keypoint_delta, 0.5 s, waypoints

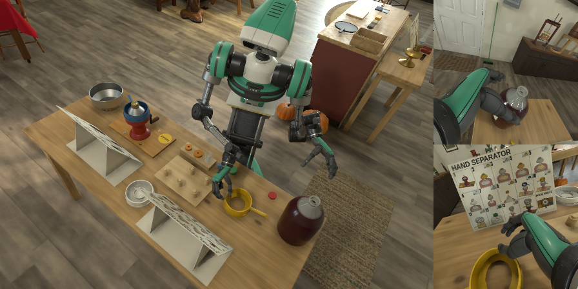R 138 1076 647, 34 67 -67, -90 1 -45, 25, tips 15 27 124, 24 67 125, 6 67 125, -10 40 66, -21 39 60. L 491 842 645, -36 59 -72, -89 0 45, 96, tips 15 12 123, 21 -106 124, 4 -106 125, -13 -107 122, -28 -104 102. Base. Camera 1182, 7 74 67, 100 -9 0

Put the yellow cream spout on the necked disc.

R512565489503501503495501499t500500500i500499500m500499500r500500499l500501499 L500500500 B500500500
